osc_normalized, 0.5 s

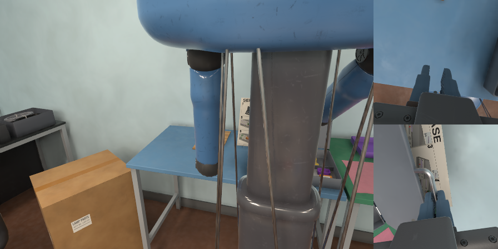R 746 -77 354, 64 1 -77, 77 0 64, 8. L 436 282 132, 25 0 -97, 1 -100 0, 22. Base. Camera -610 22 647, 87 34 -35, 34 -94 -6

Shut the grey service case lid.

[-0.261, -0.003, 0.042, 0.000, 0.000, 0.000, 1.00, 0.000, 0.000, 0.000, 0.000, 0.000, 0.000, 0.53, 0.000, 0.000, 0.000]
